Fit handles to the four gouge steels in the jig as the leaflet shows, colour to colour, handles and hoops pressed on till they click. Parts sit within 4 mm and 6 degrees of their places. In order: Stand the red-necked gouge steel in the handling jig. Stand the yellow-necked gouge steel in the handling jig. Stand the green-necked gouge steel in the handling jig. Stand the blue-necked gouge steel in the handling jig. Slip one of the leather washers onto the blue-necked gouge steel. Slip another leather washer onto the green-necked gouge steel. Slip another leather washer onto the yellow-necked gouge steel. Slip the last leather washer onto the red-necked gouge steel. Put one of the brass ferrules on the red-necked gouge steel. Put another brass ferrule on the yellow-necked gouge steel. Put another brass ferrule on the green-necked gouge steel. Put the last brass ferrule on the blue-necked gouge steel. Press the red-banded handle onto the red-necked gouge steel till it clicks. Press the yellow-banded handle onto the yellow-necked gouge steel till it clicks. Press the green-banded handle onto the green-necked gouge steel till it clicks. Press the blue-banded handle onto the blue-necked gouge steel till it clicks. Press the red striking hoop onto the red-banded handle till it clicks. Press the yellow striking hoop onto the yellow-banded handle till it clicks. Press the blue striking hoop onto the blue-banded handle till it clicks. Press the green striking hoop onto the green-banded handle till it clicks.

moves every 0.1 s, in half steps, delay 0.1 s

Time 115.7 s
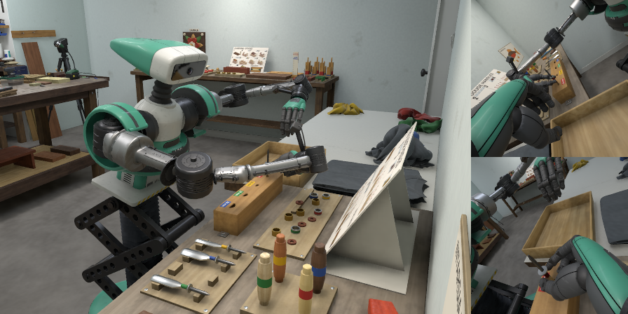C518 R522607548421547540547503588006t515531625i515562626m506544574r490540566l479539560e470590489 L541594600487594469535534587034t515478625i521429625m504429626r488428622l473426609e496576685

R521480452492512503500
R497482431482524507500
R480488421470540513500
R474494425464550517500
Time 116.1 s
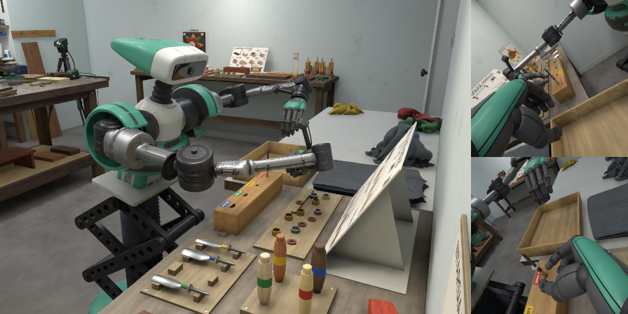C518 R526603537424547545557513581009t515530624i515564625m506544574r490540566l479539560e464586479 L541594600487594469535534587034t515478625i521429625m504429626r488428622l473426609e496575685

R471498431461554520500
R470500434459556519500e415460424
R470502434459556519500e416454437
R470502434459554519500e423454451
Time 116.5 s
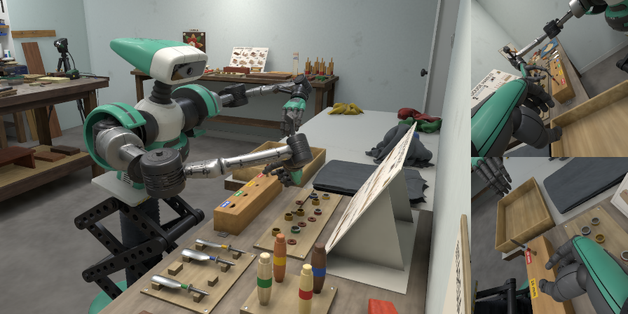C518 R520603522439553559579542544009t515530624i515564626m506544574r490540566l479539560e446578462 L541594600487594469535534587034t515478625i521429625m504429626r488428622l473426609e496575685

R469502436459554519500e429458463
R469502436459556519500e434460471
R468500438459556519500e439458480
R468504438459554519500
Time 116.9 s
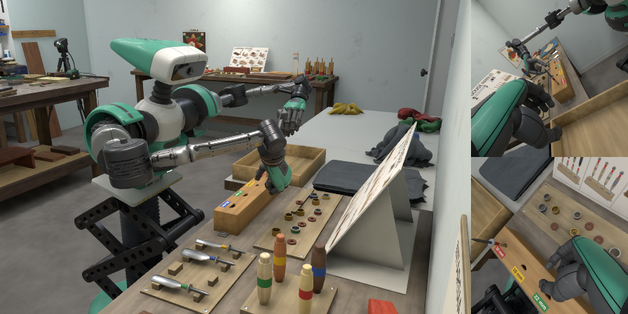C518 R514605509456564564580560495009t515530625i515564626m506544574r490540566l479539560e432570456 L541594600487594469535534587034t515478625i521429625m504429626r488428622l473426609e496575685

R468504438459554519500
R467504440458554521500
R469504441458554521500
R469506441458554521500
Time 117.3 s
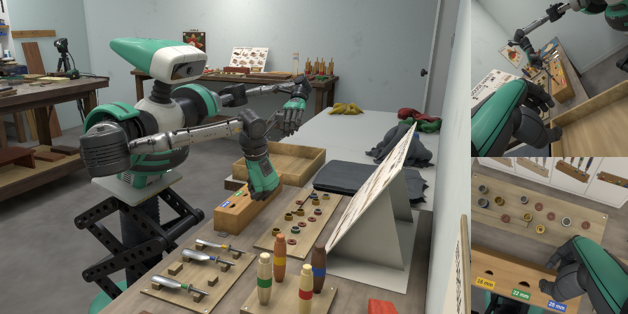C518 R508606495472577558559561448009t515530625i515564626m506544574r490540566l479539560e424564455 L541594600487594469535534587034t515478625i521429625m504429626r488428622l473426609e496575685

R468506443458554521500
R468506443458554521500e503474508 Le500502500
R470508443458554521500e511474509
R470508443460556522500e516482509
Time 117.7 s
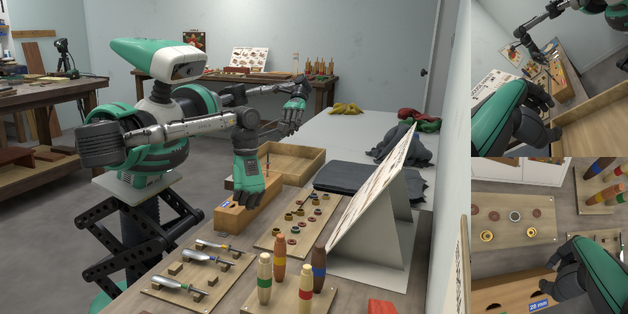C518 R501608482481588543522546414009t515530625i515564626m506544574r490540566l479539560e424559456 L541594600487594469535534587034t515478625i521429625m504429626r488428622l473426609e496575685

R472510444460556522500e522474514
R472512444457554523500e526462520
R471512442457554523500e531458524
R469514441461550520500e528480516
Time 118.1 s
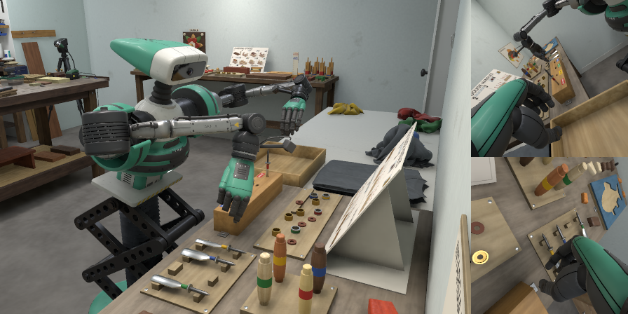C518 R495611469481595523479519404009t515530625i515564626m506544574r490540566l479539560e428553459 L541594600487594469535534587034t515478625i521429625m504429626r488428622l473426609e496576685

R471520446472536514500e517496507
R476526455485522509500e505510498
R486516472493510506500
hold
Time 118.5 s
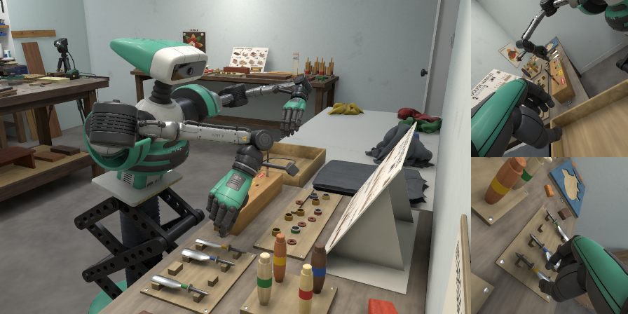C518 R489616458476596512455500411009t515530625i515564626m506544574r490540566l479539560e430553459 L541594600487594469535534587034t515478625i521429625m504429626r488428622l473426609e496575685

hold
hold
hold
R500518500
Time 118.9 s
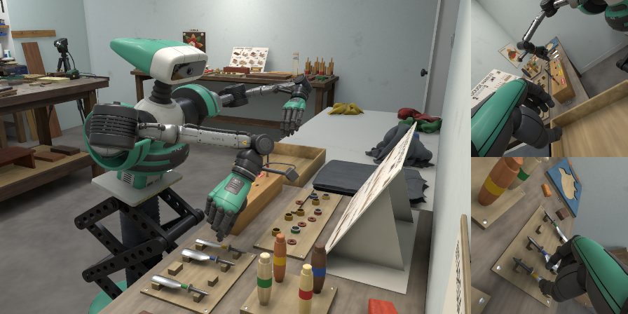C518 R489616458476596512455500411009t515530625i515564626m506544574r490540566l479539560e430553459 L541594600487594469535534587034t515478625i521429625m504429626r488428622l473426609e496575685

R499536502
R499540502
R500530500
R500516500
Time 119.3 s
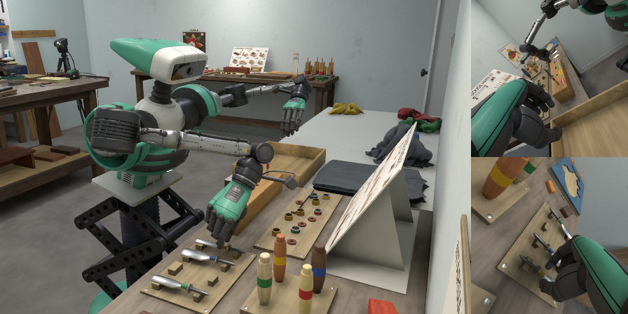C518 R489622458476596512455500411009t515530625i515564626m506544574r490540566l479539560e431556459 L541594600487594469535534587034t515478625i521429625m504429626r488428622l473426609e496575685

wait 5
R500498500
hold
hold
hold
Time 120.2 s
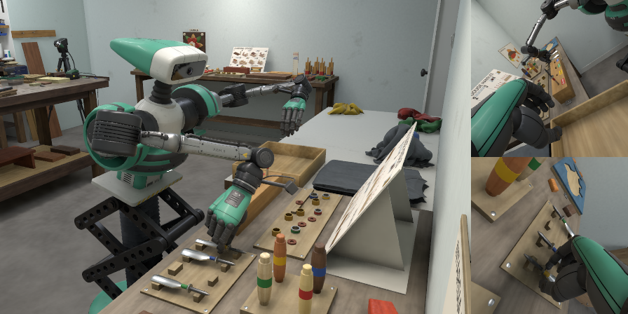C518 R489624458476596512455500411009t515530625i515564626m506544574r490540566l479539560e431556459 L541594600487594469535534587034t515478625i521429625m504429626r488428622l473426609e496575685

Rt500506500i500495500
hold
Rt500506500i500494500
Rt500505500i501494500
Rt500505500i501494500
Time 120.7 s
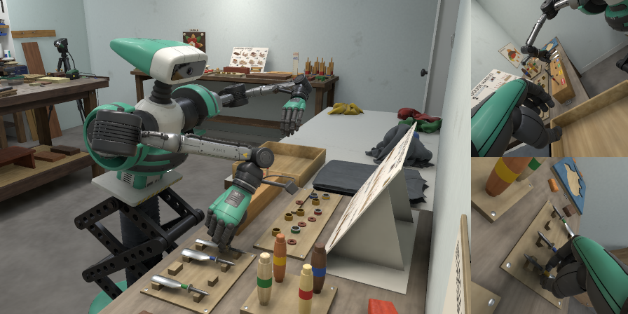C518 R489624458476596512455500411000t515537625i516557626m506544574r490540566l479539560e431556459 L541594600487594469535534587034t515478625i521429625m504429626r488428622l473426609e496575685

Rt500503500i500498500
Rt501503498i501496498m500500499r500500499l500500499
Rm500500498r500500498l500500498
Rm500500497r500500497
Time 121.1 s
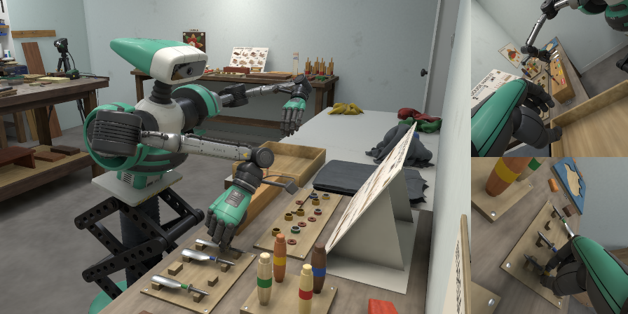C518 R489624458476596512455500411000t515537624i516556626m506544573r490540565l479539559e431556459 L541594600487594469535534587034t515478625i521429625m504429626r488428622l473426609e496575685

Rt500503499i500497499l500501498
R498494499
R498484499
R497472501
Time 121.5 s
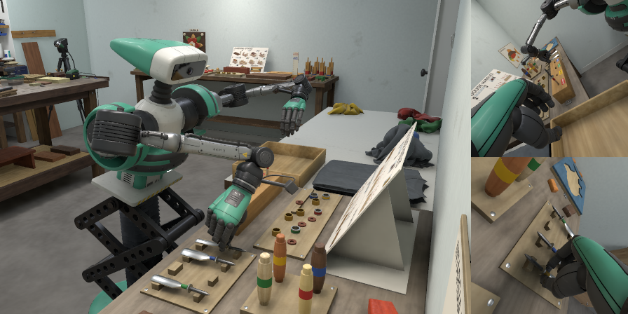C518 R489621458476596512455500411000t515537624i516556625m506544571r490540563l479540557e431556459 L541594600487594469535534587034t515478625i521429625m504429626r488428622l473426609e496575685

R494464504
R489460506e484480502
R486460507
R483462510
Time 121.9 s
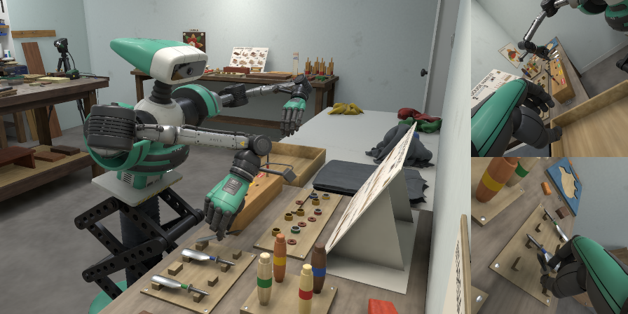C518 R487614459476596512455500411000t515537624i516556625m506544571r490540563l479540557e428553459 L541594600487594469535534587034t515478625i521429625m504429626r488428622l473426609e496575685

R478464510e477476503
R482474507e482476505
R491486505
hold
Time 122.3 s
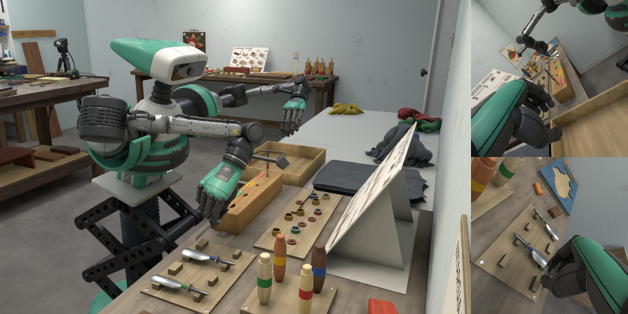C518 R484609460476596512455500411000t515537624i516556625m506544571r490540563l479540557e425549459 L541594600487594469535534587034t515478625i521429625m504429626r488428622l473426609e496576685

hold
hold
R500484500e496486505
R500468504503496499500e494478508
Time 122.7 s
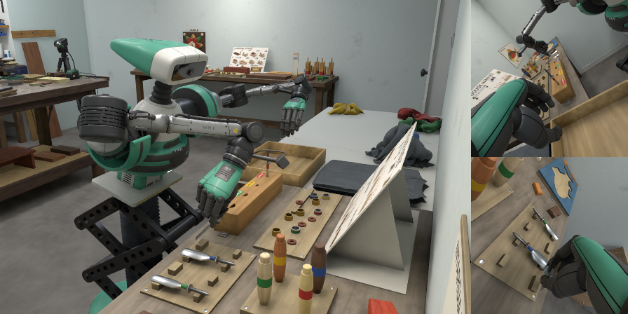C518 R484608460476596512455500411000t515537624i516556625m506544571r490540563l479540557e425548460 L541594600487594469535534587034t515478625i521429625m504429626r488428622l473426609e496576685

R506456520506482496500e490476509
R515454537512466492500e484480506
R519458546520452489500
R519468547524440489500
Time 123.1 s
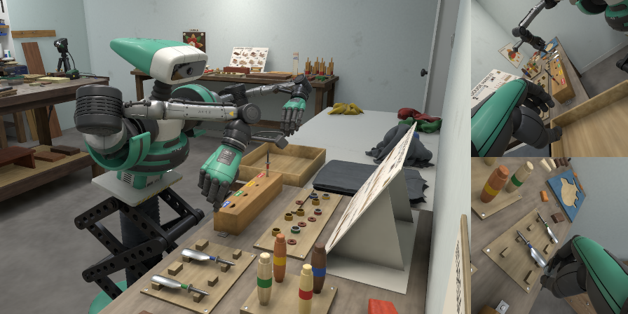C518 R487599467478596515477510403000t515537624i516556625m506544571r490540563l479540557e421544461 L541594600487594469535534587034t515478625i521429625m504429626r488428622l473426609e496575685

R517474547525436487500
R517478547525434487500
R519480547525434487500e469510491
R520482550526436485500e473510493
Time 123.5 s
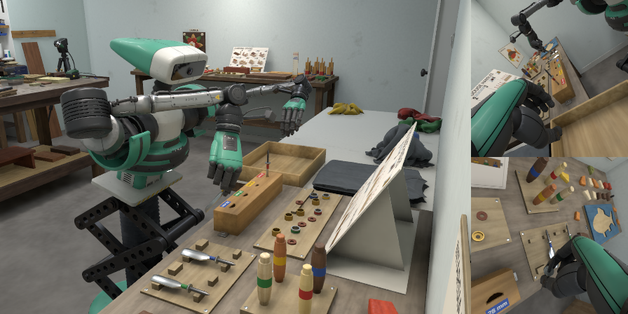C518 R490594477477595521526527407000t515537624i516556625m506544571r490540563l479540557e415546459 L541594600487594469535534587034t515478625i521429625m504429626r488428622l473426609e496576685

R520482550526436485500e478516490
R520484550526436485500e484518491
R521486548526436485500e489518491
R522488549527434488500e495518491
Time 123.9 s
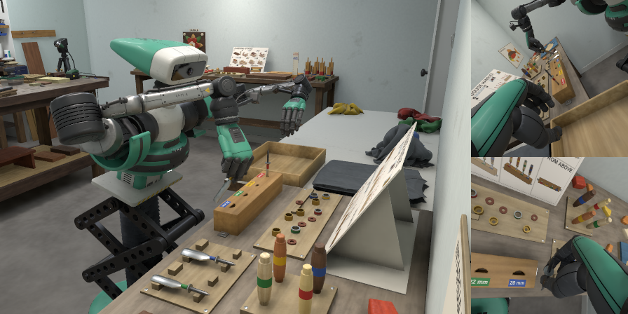C518 R495590488475593527568536436000t515537624i516556625m506544571r490540563l479540557e412549457 L541594600487594469535534587034t515478625i521429625m504429626r488428622l473426609e496576685

R522488551527434488500
R522490551528436486500
R522490551528436486500
R522492551528436486500
